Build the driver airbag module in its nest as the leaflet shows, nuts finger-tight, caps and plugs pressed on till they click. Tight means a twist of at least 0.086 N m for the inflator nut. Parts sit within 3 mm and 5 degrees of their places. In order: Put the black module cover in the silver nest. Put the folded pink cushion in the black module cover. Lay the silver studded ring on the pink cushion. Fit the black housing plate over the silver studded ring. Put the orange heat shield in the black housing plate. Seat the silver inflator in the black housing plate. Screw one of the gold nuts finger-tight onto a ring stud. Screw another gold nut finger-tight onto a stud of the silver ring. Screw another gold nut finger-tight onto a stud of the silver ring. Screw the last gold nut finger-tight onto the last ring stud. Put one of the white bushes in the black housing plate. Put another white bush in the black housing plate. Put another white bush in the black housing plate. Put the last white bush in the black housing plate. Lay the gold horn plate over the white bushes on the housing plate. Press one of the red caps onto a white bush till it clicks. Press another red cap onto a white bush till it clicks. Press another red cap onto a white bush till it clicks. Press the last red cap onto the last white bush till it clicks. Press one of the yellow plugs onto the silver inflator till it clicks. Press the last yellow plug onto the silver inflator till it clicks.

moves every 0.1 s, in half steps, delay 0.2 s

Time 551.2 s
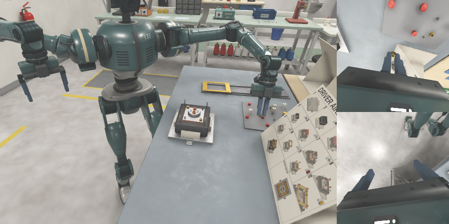C534 R392594417500600500579500562110e332547460 L596629438494595469598499479010e580562527

L375474498500552500500e496484488
L375476498500554500500e495480479
L374476499500554500500e493482471
L376474499502552501500e490480461
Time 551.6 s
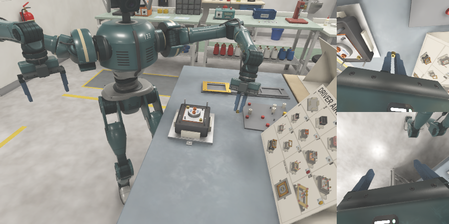C534 R392594417500600500579500562110e332547460 L570623438483595474584499445010e579559527

L376474499502552501500
L378474500500552500500
L387478501499546502500
L398482499499542502500
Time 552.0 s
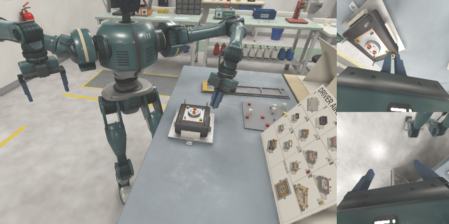C534 R393594417500600500579500562110e332547460 L543618438475595483556500417010e577555519

L415502499500536500500
L434524500500528500500
L463544501502516501500
L488550499
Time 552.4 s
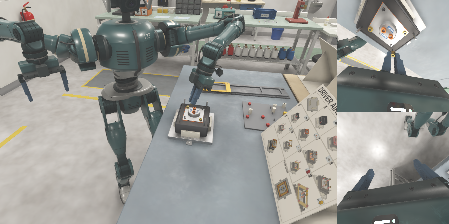C534 R392594417500600500579500562110e332547460 L522615438471595491529500404010e574552508

L498546499
L498532499
L500516500
hold
